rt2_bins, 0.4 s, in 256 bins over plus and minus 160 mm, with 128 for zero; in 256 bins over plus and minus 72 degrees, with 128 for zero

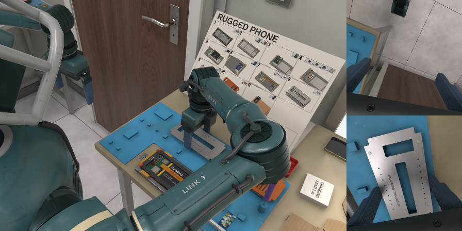R 512 -62 862, 0 0 -100, 100 0 0, 80. L 305 231 982, 0 1 -100, -18 98 1, 110. Base. Camera 15 -400 1495, 55 49 -68, 68 -73 3

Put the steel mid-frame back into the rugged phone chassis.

0 128 128 138 128 128 128 82 128 128 128 128 128 128 0 128 128 128
